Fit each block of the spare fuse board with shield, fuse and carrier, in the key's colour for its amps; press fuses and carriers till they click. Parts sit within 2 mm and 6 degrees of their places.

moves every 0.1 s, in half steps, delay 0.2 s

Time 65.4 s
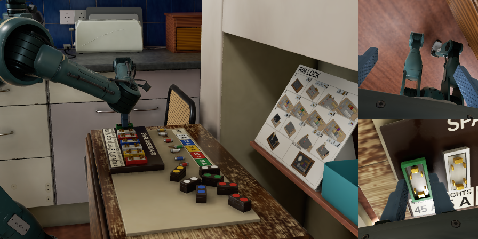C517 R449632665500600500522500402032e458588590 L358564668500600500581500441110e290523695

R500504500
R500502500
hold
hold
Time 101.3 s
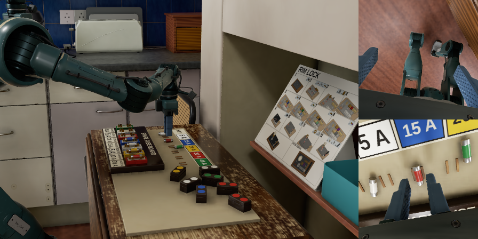C517 R490634645500600500523500403024e468582573 L358564668500600500581500441110e290523695

R500524500
R500518498
R500514498502500498500
R500510500
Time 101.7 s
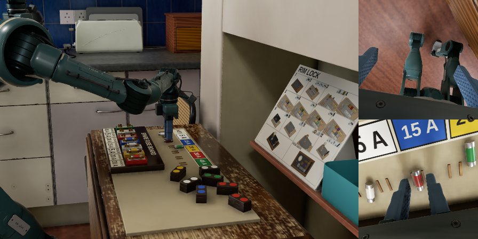C517 R490639645500600500523500403024e468583573 L358564668500600500581500441110e290523695

R500504500500500500500
hold
hold
R500500500500500500485
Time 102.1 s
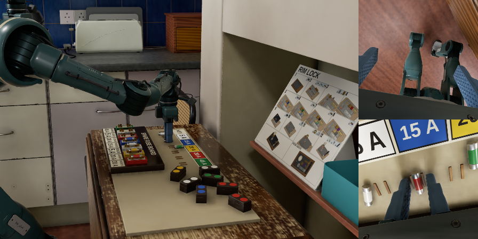C517 R490640645500600501523501403024e467584573 L358564668500600500581500441110e290523695

hold
hold
hold
hold
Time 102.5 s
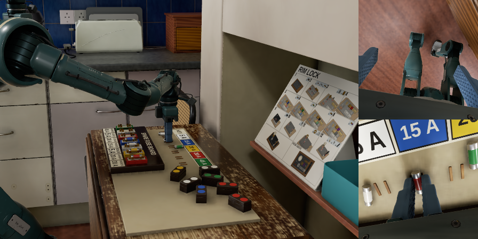C517 R490640645500600501523501403011e467584573 L358564668500600500581500441110e290523695

R500500500500500500497
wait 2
R500490500
R496476500
R482456496
R463444492
R439446487
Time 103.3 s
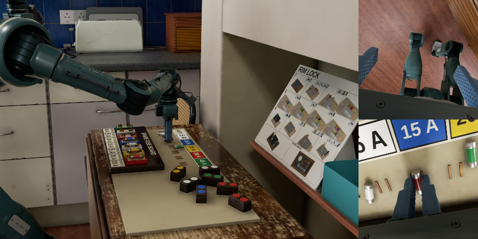C517 R490637645500600501523501403011e468583572 L358564668500600500581500441110e290523695

R418462480e505498470
R404482479e501506474
R404496479e496512479
R410504479500502502500
